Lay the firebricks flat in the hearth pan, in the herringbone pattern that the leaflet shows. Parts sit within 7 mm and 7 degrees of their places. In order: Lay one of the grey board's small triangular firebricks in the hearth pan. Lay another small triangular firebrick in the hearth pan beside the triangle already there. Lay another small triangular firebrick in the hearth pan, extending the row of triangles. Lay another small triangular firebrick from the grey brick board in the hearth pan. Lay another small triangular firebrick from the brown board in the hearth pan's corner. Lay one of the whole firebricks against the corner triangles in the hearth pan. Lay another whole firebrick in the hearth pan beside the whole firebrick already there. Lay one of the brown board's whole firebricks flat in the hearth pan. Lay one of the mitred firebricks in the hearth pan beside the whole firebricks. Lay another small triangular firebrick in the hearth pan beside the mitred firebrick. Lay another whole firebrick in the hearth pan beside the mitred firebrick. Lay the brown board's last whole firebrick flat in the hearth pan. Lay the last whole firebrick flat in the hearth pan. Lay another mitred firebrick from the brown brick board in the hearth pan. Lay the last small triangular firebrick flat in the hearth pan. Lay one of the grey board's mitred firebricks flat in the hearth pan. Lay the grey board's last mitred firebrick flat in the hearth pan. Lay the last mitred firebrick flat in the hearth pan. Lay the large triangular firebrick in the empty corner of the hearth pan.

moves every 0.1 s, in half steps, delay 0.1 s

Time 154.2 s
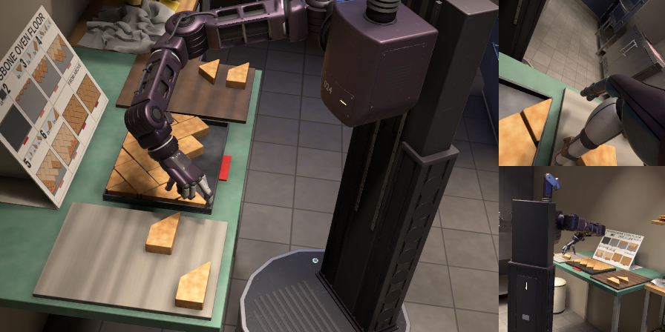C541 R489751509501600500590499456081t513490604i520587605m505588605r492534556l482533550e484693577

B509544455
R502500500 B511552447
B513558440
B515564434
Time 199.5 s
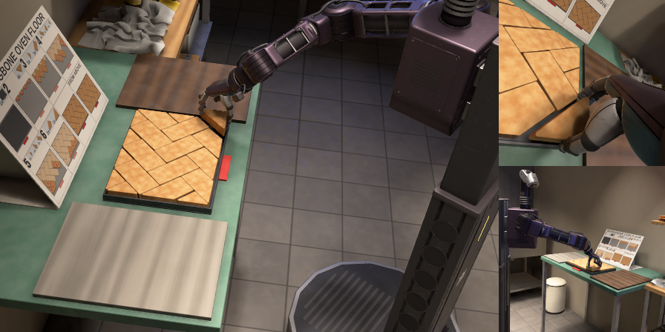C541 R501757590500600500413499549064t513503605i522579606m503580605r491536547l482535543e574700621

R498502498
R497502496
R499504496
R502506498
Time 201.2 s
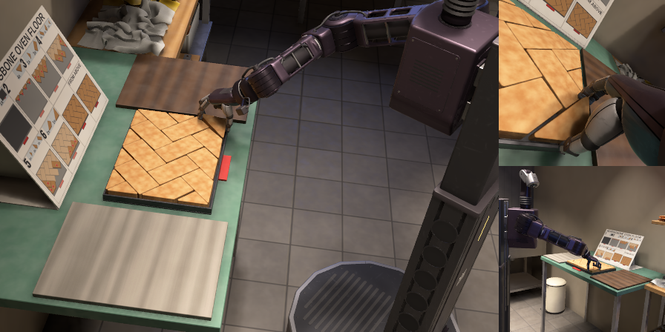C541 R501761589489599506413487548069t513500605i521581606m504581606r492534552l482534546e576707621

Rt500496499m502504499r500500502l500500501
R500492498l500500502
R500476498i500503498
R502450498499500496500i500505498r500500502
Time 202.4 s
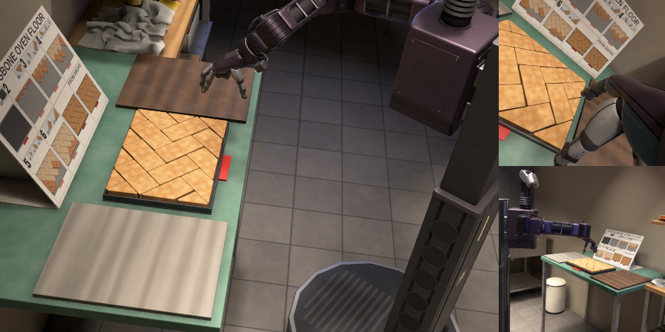C541 R506727576499600501401499511081t513489603i520588605m506590606r492534556l482533550e572679627

R533470422e486454472
R529490435e485462470
R520498455e488472473
R512502472e494496487
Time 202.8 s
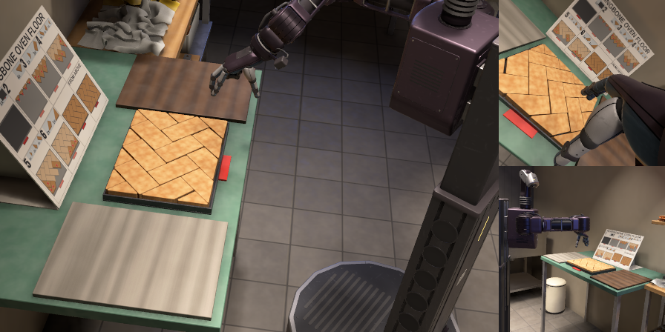C541 R512721563500600500400500501081t513489603i520589604m506590606r492534556l482533550e570672622

hold
hold
hold
hold
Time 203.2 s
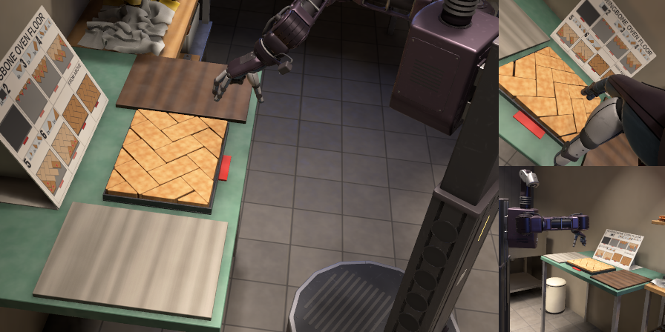C541 R513721561500600500400500502081t513489603i520589604m506590606r492534556l482533550e569672621

hold
hold
hold
hold
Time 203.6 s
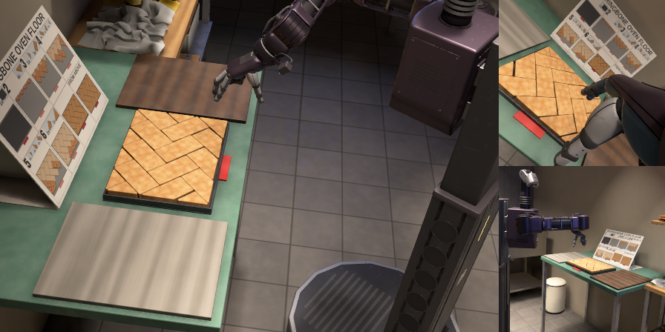C541 R513721561500600500400500502081t513489603i520589604m506590606r492534556l482533550e569672621

hold
R502498498
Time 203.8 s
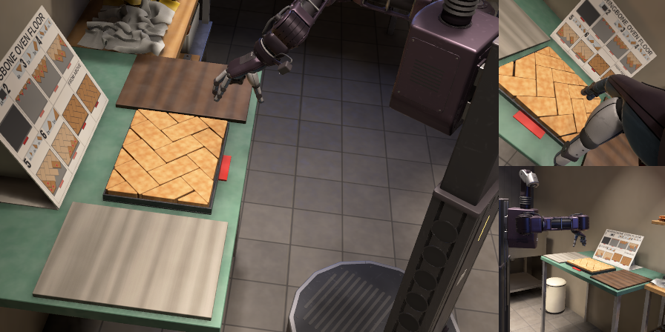C541 R513721561500600500400500502081t513489603i520589604m506590606r492534556l482533550e569672621

done
